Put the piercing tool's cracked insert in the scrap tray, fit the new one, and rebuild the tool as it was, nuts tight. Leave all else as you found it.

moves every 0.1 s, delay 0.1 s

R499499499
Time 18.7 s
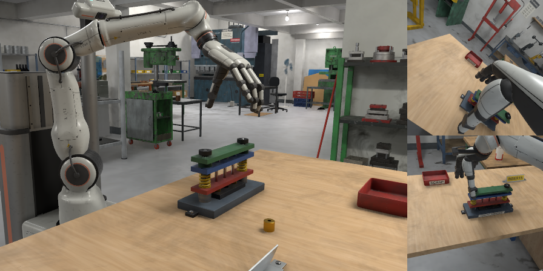C511 R524526522500600499587500450136t521485675i530648677m506649678r482650673l460647646e394489521

B503505500
B510515500
R501501501 B517527500
B520531500
B517526500
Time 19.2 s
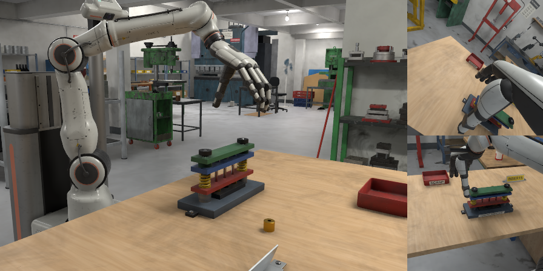C511 R532526526500600499587500450136t521484675i530648677m506649678r482650673l460647646e400489524

B509513500
hold
hold
hold
hold
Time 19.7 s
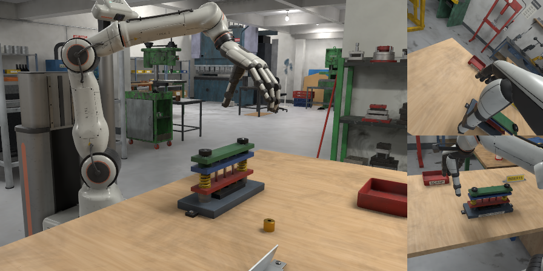C511 R538525528500600499587500450136t521484675i530648677m506649678r482650673l460647646e408489528

hold
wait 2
Rr500499500
Ri502500500m501500500r500474501l501492504
Ri503500500m502500500r501432485l504456509
Ri503500500m503500500r503412443l509416484
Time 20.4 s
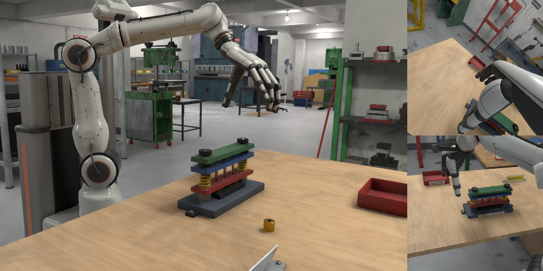C511 R538526529500600499587500450136t521485675i531648677m506649678r482634674l461642648e408489528

Rr503439428l509419444
Rr502476441l507456432
Rr501498474l502491458
Rl500502485
R499500499t500502501i500495501m500498500r500500496l500501495
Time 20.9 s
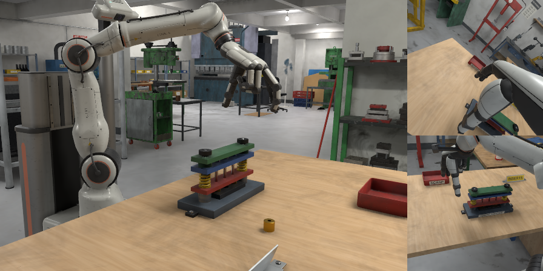C511 R538526529500600499587500450136t521484675i533648677m509649678r486557597l470554589e408489528

R497500494t500507501i500489501m500492500
R493500488500501500500t500512502i501486501m500488500
R489500479500503500500t500514501i501489500m500488500
R486501473500503499500i500489500m500488500
R484502469500503499500i500489500m500488500
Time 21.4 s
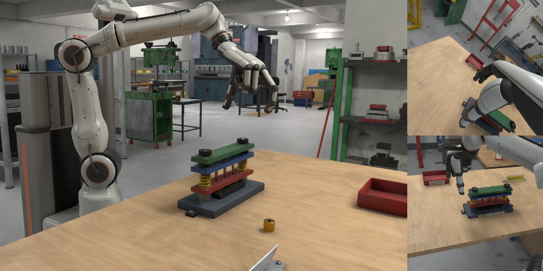C511 R535526522500600499586500448114t522499679i534632678m509636678r486557594l469555585e405490528

R483502466500504500500t500503498i500489500m500488500
R483502466499504500500t500508500i500489500m500488500
R484502467499503500500t500511500i500489500m500488500
R483501467499503500500t500512500i500489500m500488500
R483502466499504500500t500510500i500488500m500488500
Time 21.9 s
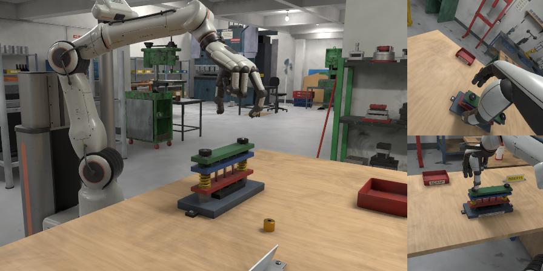C511 R525528503500600500582500443082t522511677i534613678m509615678r486557594l469555585e396492533

R484501467499504499500t500510500i500488500m500488500
R484502467499504500500t500511500i500489500m500488500
R483502466498504500500t500510500i500494500m500495500
R483502467499504500500t500511500i500496500m500495500
R483501467499503500500t500511500m500497500
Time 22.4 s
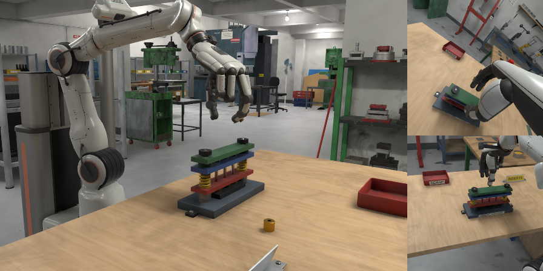C511 R517529486501600499578498438054t522525677i534599678m509601678r486557594l469555585e394493538

R484502467499503500500t500508499i499494499m500494499r500500499l501500499
R484502467499504500500t500501500i500500499m500499500r501500500l501500500
R484502466499504500500t500501500i500500499m500499500
R485502468499504500500t500501500i501503500m500501500r500500501
R486502470499503500500t500502500
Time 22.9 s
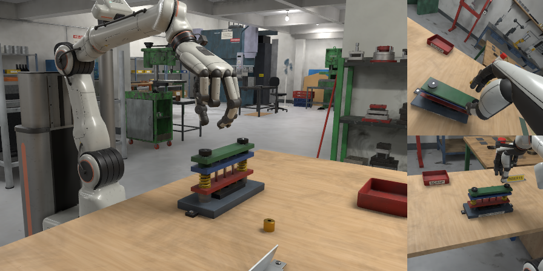C511 R507530466502600499573498432042t522534677i534597677m509598678r486557594l470555585e398493545

R488501477498503500500i500501501
R491500483
R495500492499501500500
R499500497
hold
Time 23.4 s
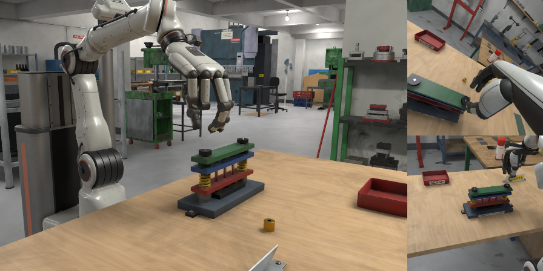C511 R504531459502600498572497430042t522535677i534598678m509598678r486557594l470555585e400492546

hold
R499502500500507500500
R499505499500515500500
R500508499500522500500
R500510499500527500500
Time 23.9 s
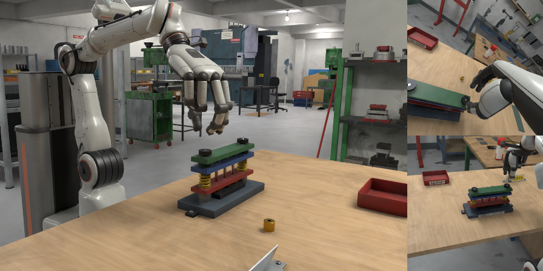C511 R504533458502600498556497417042t522535677i534598678m509598678r486557594l470555585e398492545

R500512499500529501500
R500514499500528501500
R500519499500519501500
R500523500500509501500
R500520500
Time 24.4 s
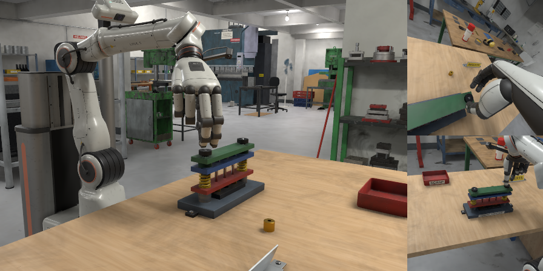C511 R504540458501600497520497402042t522535677i534598678m509598678r486557594l470555585e400491540

R500513500
R499506500
hold
hold
Rt500503500i500496500m500498500
Rt500508500i500491500m500492500
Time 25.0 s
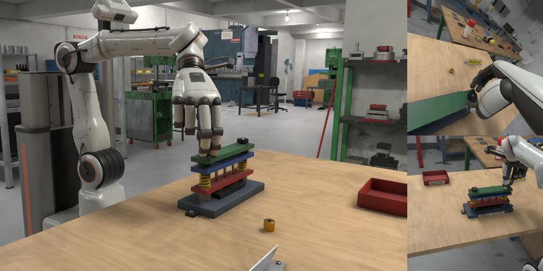C511 R504545458500600497520497402042t522535677i534598678m509598678r486557594l470555585e400491539

Rt500512500i500487500m500489501
Rt499512500i500492500m500489500
Rt499499500i500493500m500495500
Rt500509497i499494498m500496498r500500499l500500499
Rt502528490i498485495m500488494r500501497l500501497
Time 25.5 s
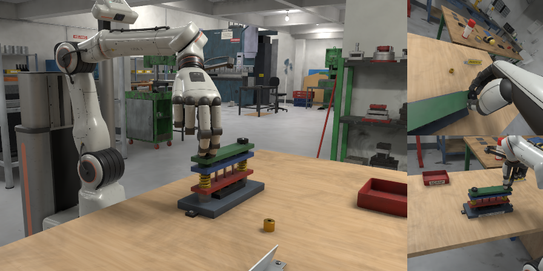C511 R504545458500600497520497402025t522541677i534587679m509588679r486557594l470555585e400491539

Rt505546481i496478491m499480490r500500496l501500496
R500500500500499500500t506551477i495475490m499478489r500500496l501501496
R500500499500492500500i495474489m499477489r500500496l501501496
R500501499500485500500r500500496l501501496
R500501499500481499500r500501496
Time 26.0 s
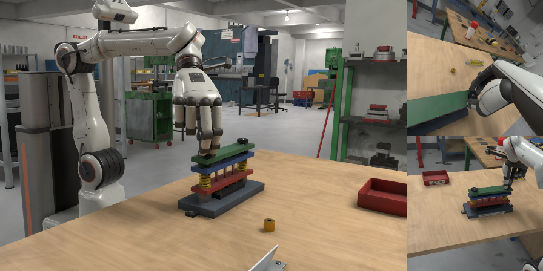C511 R503545458500600497527497404020t523544676i533586678m509585677r486557588l470557579e399491540

R501501500500481499500t503548478m498480490r500501496l500501497
R502501500499481499500t501546480i495476490m498482491r500501496l500501497
R502501501499480499500t499543482i495476491m499484493r499501496l500501497
R502501500499480499500t498541483i496478492r499501497l500501497
R502501500500481499500t497541483i496477491r499502498
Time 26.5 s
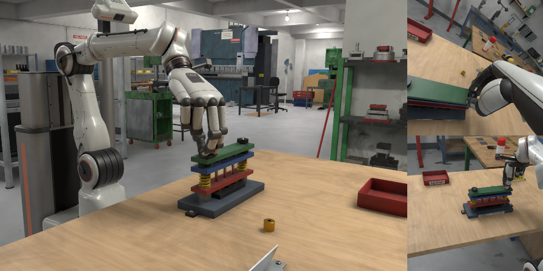C511 R503545458501600498559497419018t528545676i533586678m507583677r486558582l470558574e397493546

R502501500500480499500t495541483i496478491m500485493r500502498l500501498
R503500501500480499500t494539484m500486493
R503500501500480500500t492538485i496479492m501487494r500502499
R503500501500480500500m501488494
R503500501500480499500t492538485i497480492
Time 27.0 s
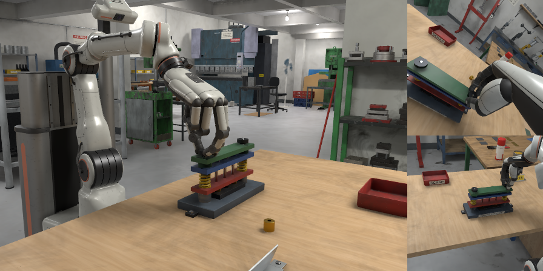C511 R503545458502600498584498445018t528545676i534585678m508583677r486560580l469559572e401493548

R503500501500481499500t494538485
R502500500500488499500i497483493
R502500499
Rt502537486i496485494
hold
